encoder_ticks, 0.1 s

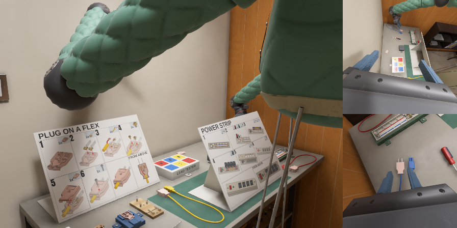R joints 26 67 -56 37 98 -97 -2, 400 -951 72, -51 40 -77, 61 79 0, 39. L joints 59 -2 -50 80 90 -86 131, 730 -334 528, -39 -68 -62, -88 48 2, 110. Torso joints 944. Base. Camera 74 627 517, 46 -86 -21, -88 -47 0
2347,2809,1416,2469,3161,948,2029,39,2720,2025,1475,2959,3068,1066,3537,110,944,0,0,2048

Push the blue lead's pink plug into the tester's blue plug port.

2331,2805,1420,2473,3165,961,2030,39,2720,2025,1475,2959,3068,1066,3537,110,944,0,0,2048
